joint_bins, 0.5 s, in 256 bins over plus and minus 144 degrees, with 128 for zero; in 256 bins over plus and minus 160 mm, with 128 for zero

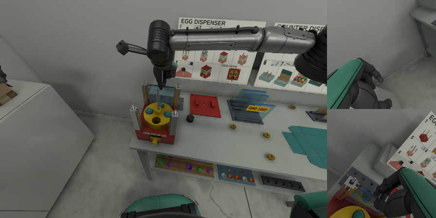R joints 110 29 -98 106 64 -87 94, 524 -45 1000, -1 0 -100, 96 -28 -1, 1, tips 15 37 125, 24 53 126, 6 54 125, -10 43 56, -22 42 51. L joints 88 95 -61 106 98 -71 -3, 454 439 1088, 0 0 -100, -97 25 0, 24, tips 15 -20 124, 15 -74 125, 6 -44 74, -10 -40 66, -22 -39 60. Torso joints 244. Base. Head -6 41. Camera 137 -9 1294, 66 -8 -75, -11 -99 1

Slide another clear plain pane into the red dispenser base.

128 128 128 128 128 128 128 53 128 121 128 128 137 128 128 136 128 128 127 133 128 127 131 128 128 128 128 128 128 128 64 128 128 128 128 128 128 128 128 128 128 128 128 128 128 128 128 128 128 128 128 128
